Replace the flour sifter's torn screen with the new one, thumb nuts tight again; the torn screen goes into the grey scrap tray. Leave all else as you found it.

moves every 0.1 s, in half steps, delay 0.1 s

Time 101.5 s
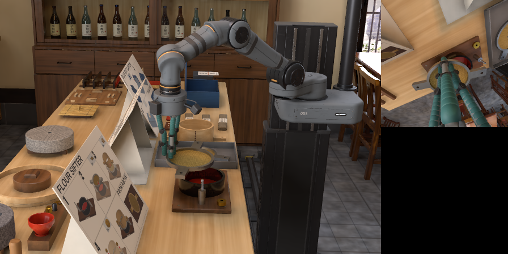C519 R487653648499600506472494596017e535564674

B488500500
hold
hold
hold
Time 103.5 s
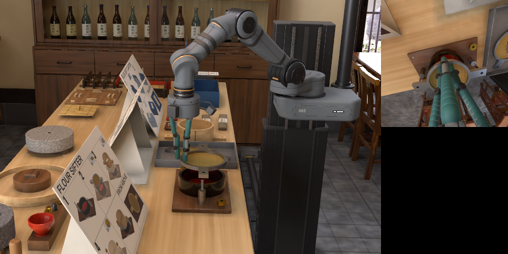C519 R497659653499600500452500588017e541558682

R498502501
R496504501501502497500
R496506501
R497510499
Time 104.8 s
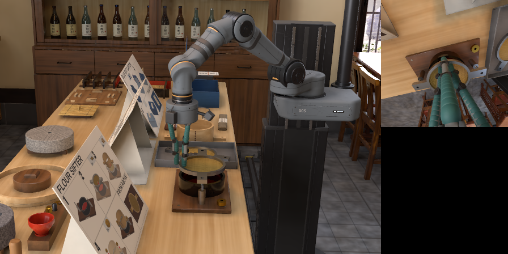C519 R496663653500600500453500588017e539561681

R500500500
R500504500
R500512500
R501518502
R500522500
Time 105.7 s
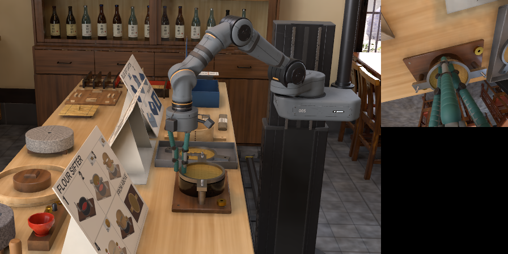C519 R496670653500600500453500588017e537564680

R500502500500500500521
R500500500
hold
hold
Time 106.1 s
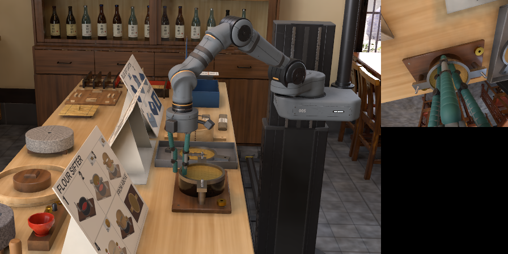C519 R496670653500600500453500588028e537564679

hold
hold
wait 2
R500490500
R500476500
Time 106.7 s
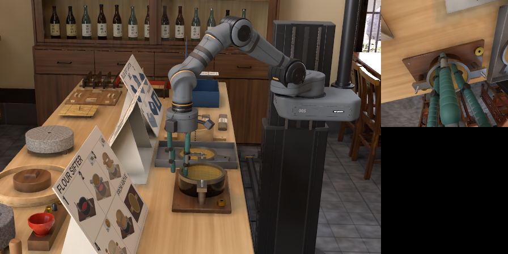C519 R496670653500600500453500588038e537564680

R499454503
R501438509497502499500
R503434522491508501500
R505442543484514501504
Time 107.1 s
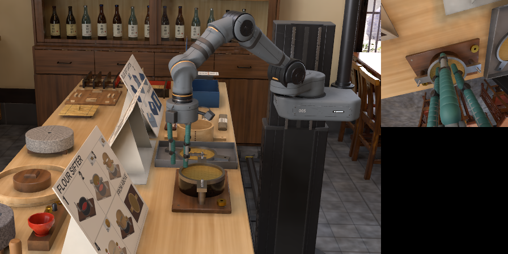C519 R496661654500600499453501588038e540559682

R504456567475522502500
R505472586468528503500
R506482598464532500500
R506486602462534497500
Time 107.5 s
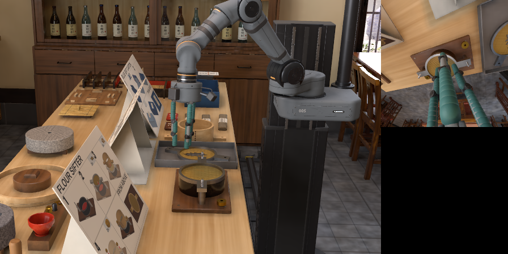C519 R498652667495598482467516593042e546546698

R506488605462534494500
R506488605464532493500
R506488605468532493500
R505492603477530494500
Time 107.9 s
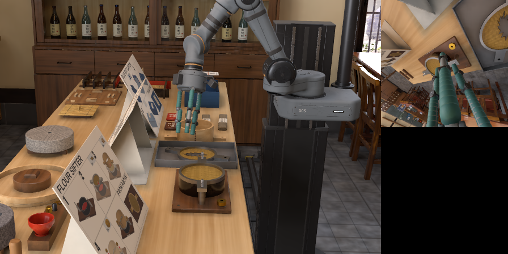C519 R500649690488589457491542590042e548539720

R506496605488530493500
R507500606496532493500
R508500608498534494500
R508502608498534494500
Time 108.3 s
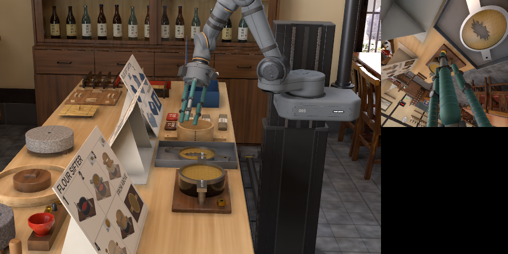C519 R502647713480584450514553584042e549538736

R508502611498532494500
R508502611500532493500
R508504611505532487500
R508508611511532480500
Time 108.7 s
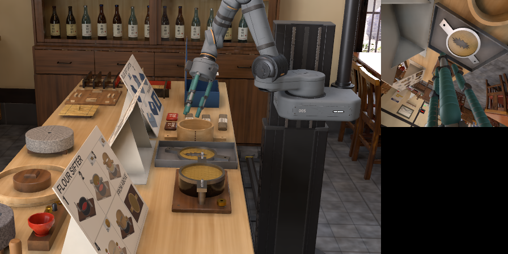C519 R504647737471584455537554576042e552537749

R508512611516532474500
R509514610520532469500
R512514613526534468500
R510516614529534468500
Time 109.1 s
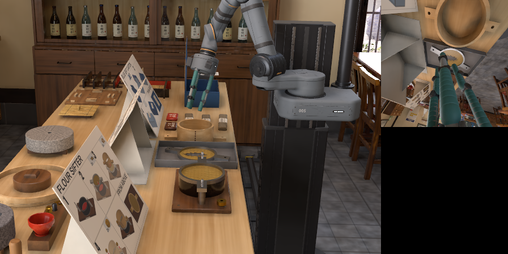C519 R507650761477592469563538568042e552538756

R507518606529532471500
R507522599528530476500
R505528579524524481500
R504534555518518488500
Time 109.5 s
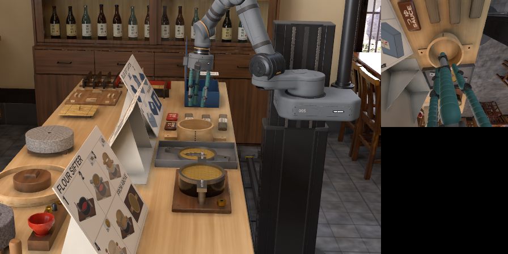C519 R510653784493599491583511555042e547541761

R500530529513508494500
R498524511508502497500
R497512502
hold
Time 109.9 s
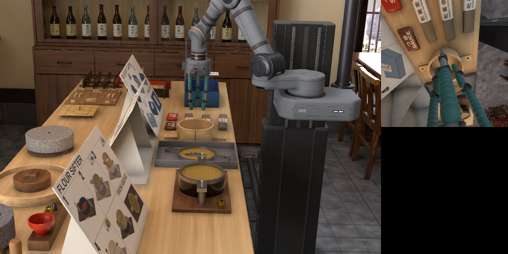C519 R511660792499600499588501548042e542545764

R499500498
hold
hold
R500500500
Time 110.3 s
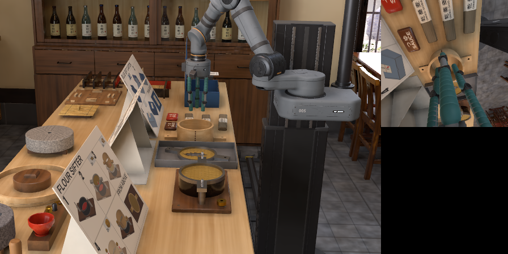C519 R511660792499600500588500548042e542545764

R500504500
R500510500
R498520501
R497534502
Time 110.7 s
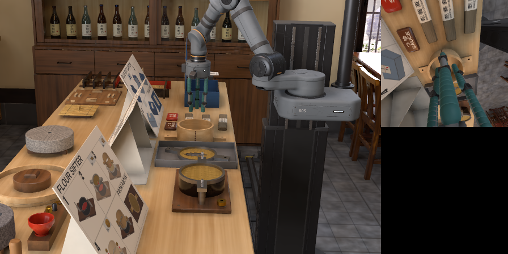C519 R511662792499600500588500548042e541545764

R497542502
R498544501
R498538501
R499530498
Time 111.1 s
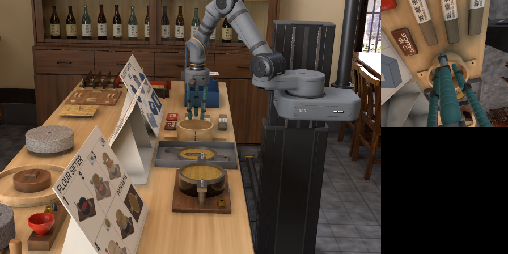C519 R510671792500600500588500548042e537550767

R499520498
R500512500
hold
R500502500
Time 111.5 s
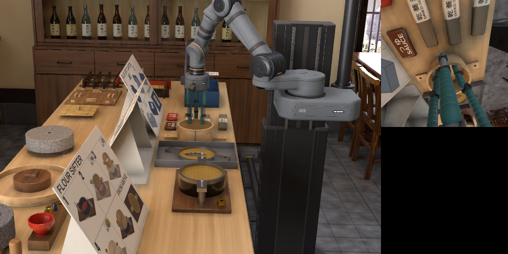C519 R510675792500600500588500548042e535553769

hold
R500500500500500500460
R500500500500500500460
R500500500500500500460
R500500500
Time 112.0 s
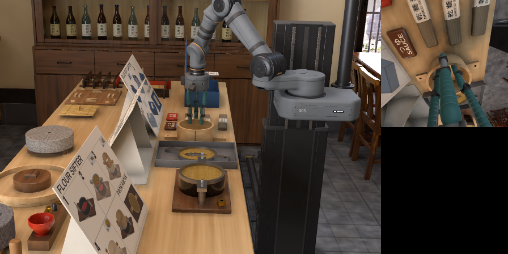C519 R510675792499600500588500548034e535553769

hold
hold
hold
hold
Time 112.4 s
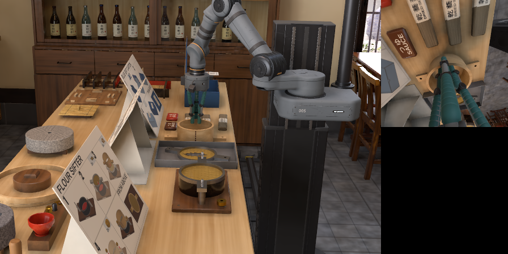C519 R510675792499600500588500548017e535553769

hold
hold
hold
hold
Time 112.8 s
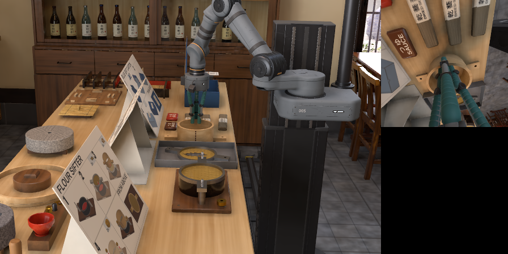C519 R510675792499600500588500548016e535553769

R500490500
R500476500
R500458500
R502440499
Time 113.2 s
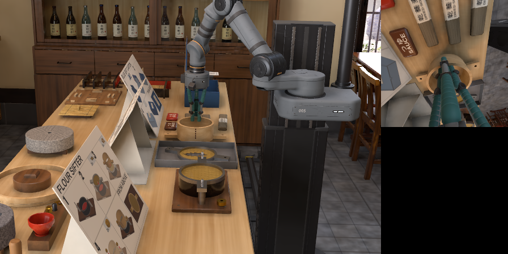C519 R510671792499600500588500548016e536552768

R500424500
R499416498
R499418496499498498500
R499424488499496498500
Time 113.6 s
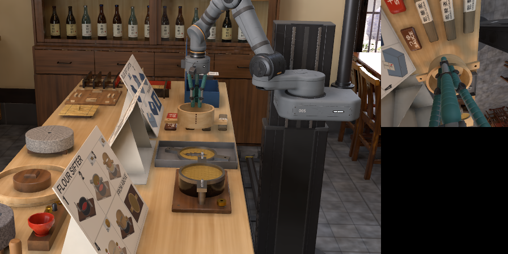C519 R510655792499600501588500548016e543544762

R496440469499490498500
R496458447500482500500
R493478422500476500500
R495490407499472498500
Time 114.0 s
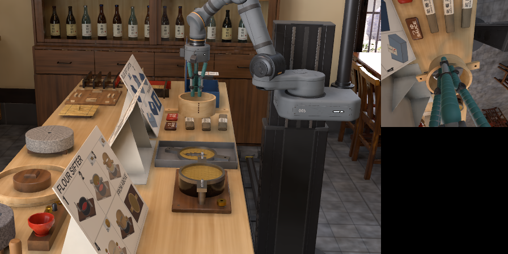C519 R509643784499600501582500557016e549539754

R493498401499468498500
R492498399499466498500
R492500396499468498500
R494500398498468501500
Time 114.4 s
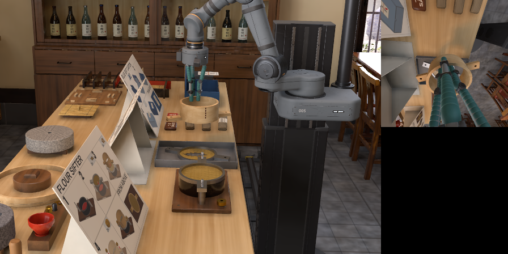C519 R507643762500600501566499575016e551537742

R492500399498468501500
R493498401497468499500
R494498398499468498500
R492500399497468499500e500500461
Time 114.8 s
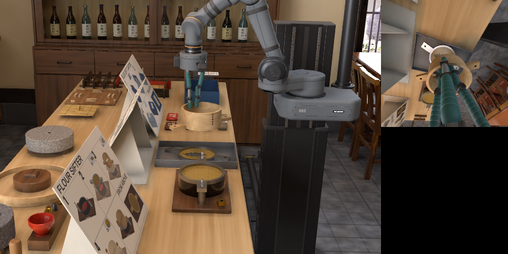C519 R505643740500600501546499589016e553536730

R492500396498466501500e499502462
R492500399498468501500
R493498401497468499500
R494498398497468499500
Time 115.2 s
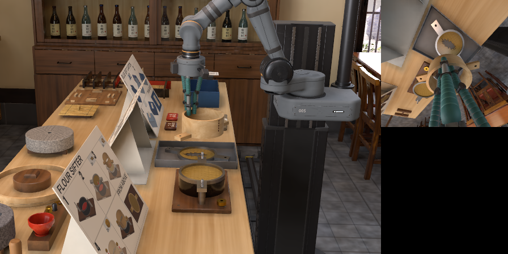C519 R502643718500600501523499597016e552537721

R492500399497468499500
R494500398498468501500
R494500398498466501500
R494500398498466501500
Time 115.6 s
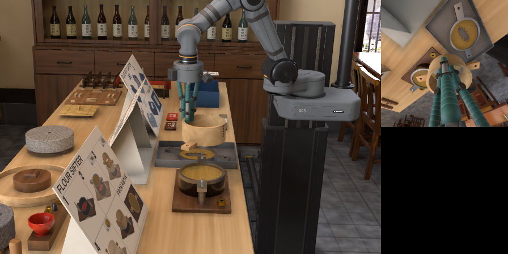C519 R500643696500600501499499600016e550540710

R493500401497468499500
R493500401497468499500
R493500401498468501500
R493500401498468501500
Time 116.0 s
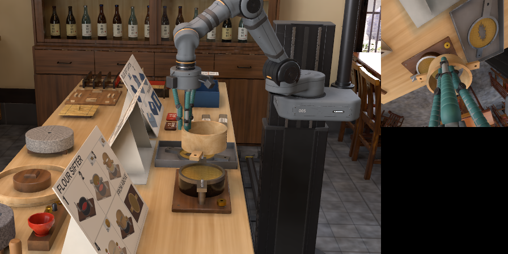C519 R498643674500600501474499597016e546544699

R494504410498472501500
R493512425497476499500
R495518450497484499500
R496520469498490501500
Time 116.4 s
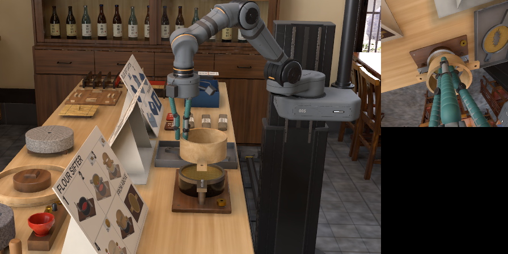C519 R496644656500600501455499589016e543552688

R498516487
R499512496
R500506500499500498500
hold
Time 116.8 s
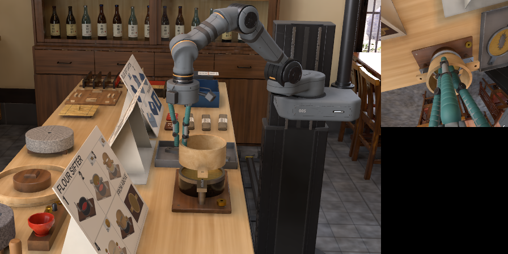C519 R496648653499600500453499588016e542554685

hold
R501500502
hold
R499502503
R499506503498502501500
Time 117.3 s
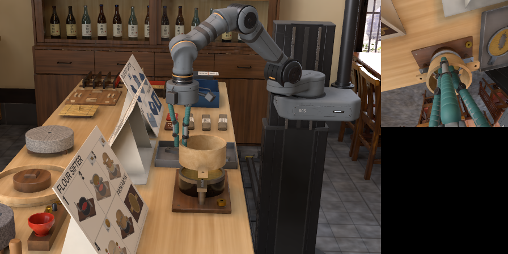C519 R496648653500600500452500588016e541555685

R499510503
R501510502
R500510500
R500510500
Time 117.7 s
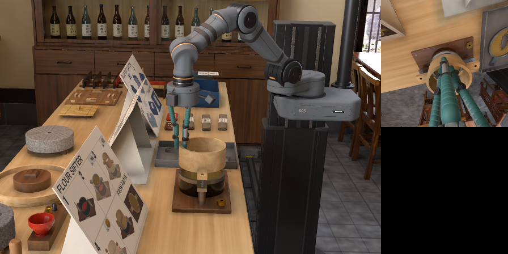C519 R496650653499600499453500588016e541555685

R501510502
R501510502
R500508500
R500504500
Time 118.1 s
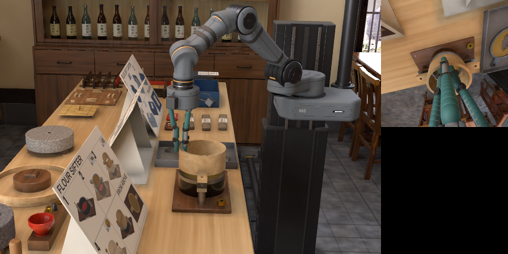C519 R496653653499600499453500588016e541555685

hold
hold
R500502500
R500508500
R500512500
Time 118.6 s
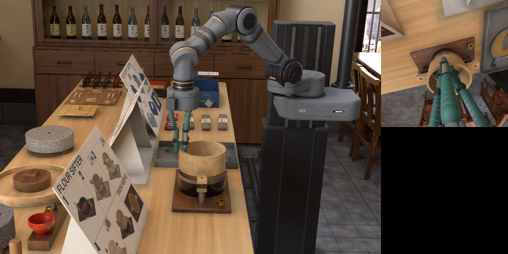C519 R496653653499600499453500588016e541556684

R500514500
R500512500
R500510500
hold
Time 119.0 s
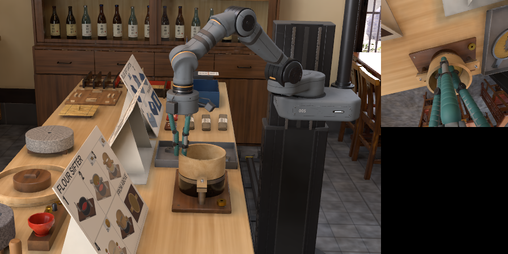C519 R496656653499600499453500588016e540557684

R501502502500500500522
hold
hold
hold
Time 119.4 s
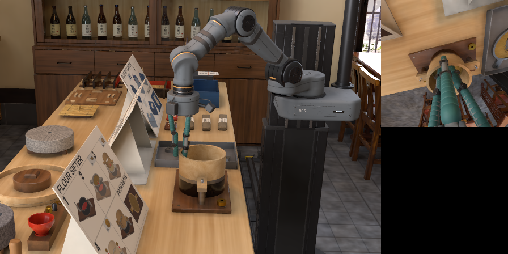C519 R496657653499600499453500588026e540557684

hold
hold
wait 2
R500490500
R500476500500498500500
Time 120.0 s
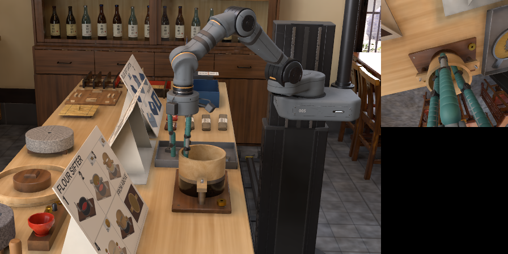C519 R496657653499600499453500588038e540557684

R501462504500490500500
R500458510500478500500
R500462522500456500500
R501472530500434500500
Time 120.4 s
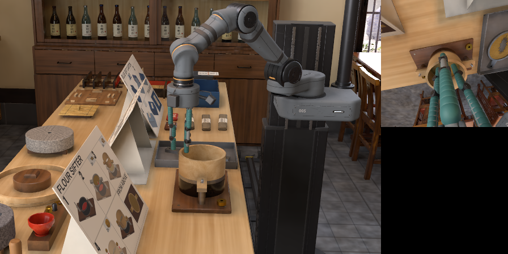C519 R496650654499600499446500584038e542554686

R503486539502414499500
R503496544502402499500
R503502547502396499500
R504502548500396500500
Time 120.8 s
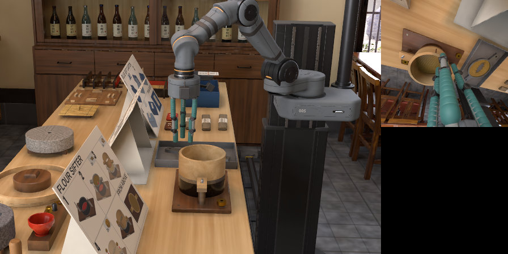C519 R497646662499600499408499538038e542549693

R504502548500398500500
R504502548502396499500
R503502547502394499500
R503504544502398499500
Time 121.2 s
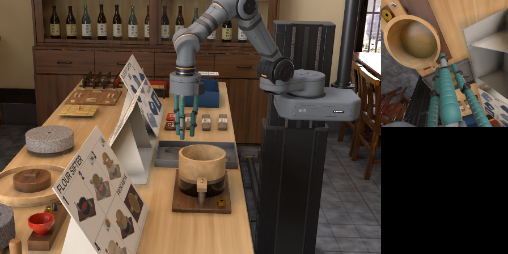C519 R498646673499600499408499462038e542545701

R502512542500408500500
R503524537500422500500
R501546526500444500500
R500564514502466499500
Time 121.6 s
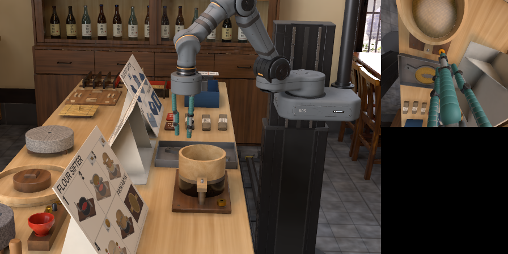C519 R499649682499600500454499411038e541544707

R502572506500484500500
R501570502
R501552502
R500532500
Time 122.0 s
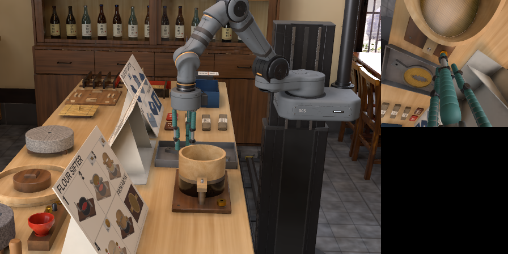C519 R499664684500600500469500405038e535549705

R500514500501500502500
hold
hold
hold
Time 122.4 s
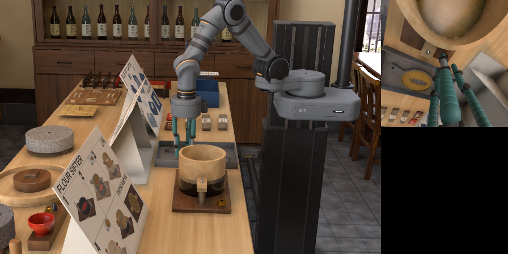C519 R499669684500600500469500405038e533551703

R499508498
R499518498
R499530498
R498540501
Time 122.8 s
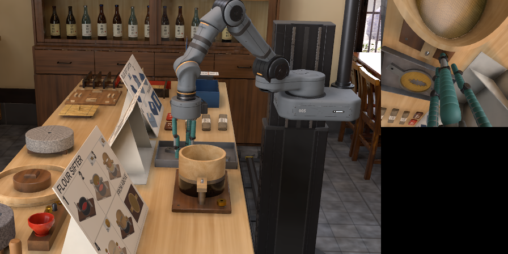C519 R499670684499600500469500405038e532552703

R498546501
R498544501
R500532500
R500518500
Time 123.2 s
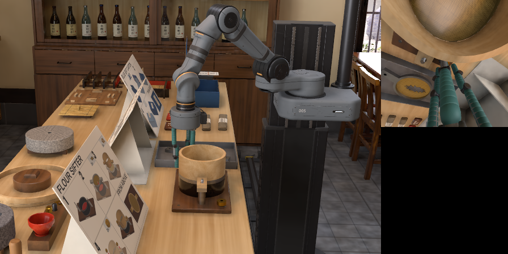C519 R498680684500600500468500405038e528558700

R500508500
hold
R500500500
R500500500500500500484
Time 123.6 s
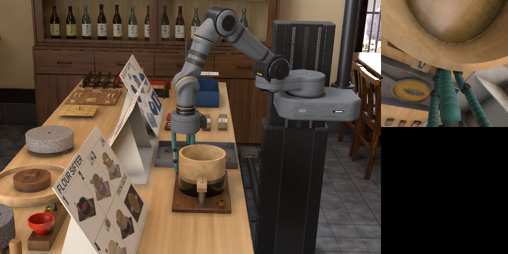C519 R498682684499600500469500405038e527559699

hold
R500500500
hold
hold
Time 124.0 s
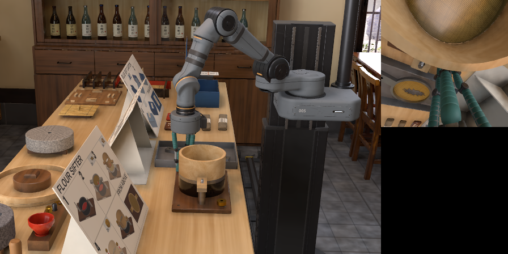C519 R498682684499600500469500405028e527559699

hold
R500500500500500500492
hold
hold
